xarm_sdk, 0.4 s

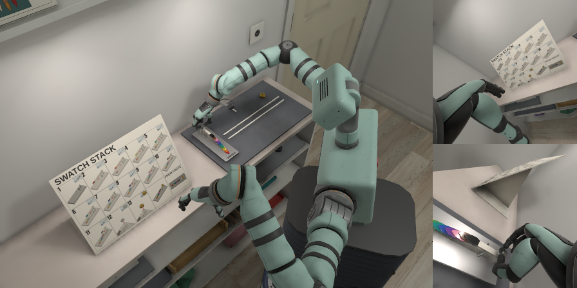R 602 -176 63, 0 0 -100, 71 70 0, 8, tips 15 24 90, 15 53 92, 6 36 57. L 420 356 329, 0 0 -100, -100 0 0, 81, tips 13 10 103, 18 -89 104, 3 -90 105. Base. Camera 235 859 1184, 19 -64 -75, -96 -29 0
right.set_servo_cartesian([602.0, -175.9, 63.4, -180.0, 0.2, 134.6])
right.set_gripper_position(82)
right.move_thumb(14.8, 24.2, 89.9)
right.move_index(14.7, 52.6, 91.9)
right.move_middle(5.7, 36.4, 57.3)
left.set_servo_cartesian([420.2, 356.4, 329.1, 179.9, -0.1, -90.0])
left.set_gripper_position(850)
left.move_thumb(12.7, 10.3, 103.3)
left.move_index(17.8, -89.0, 104.3)
left.move_middle(3.5, -89.5, 105.3)
base.move(0.0, 0.0, 0.0)

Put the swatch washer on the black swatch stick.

right.set_servo_cartesian([601.8, -176.7, 54.4, -179.9, 0.2, 135.0])
right.set_gripper_position(88)
right.move_thumb(14.7, 23.1, 90.0)
right.move_index(14.7, 53.6, 91.9)
right.move_middle(5.7, 36.5, 57.2)
left.set_servo_cartesian([420.2, 356.3, 329.1, 179.9, 0.0, -90.0])
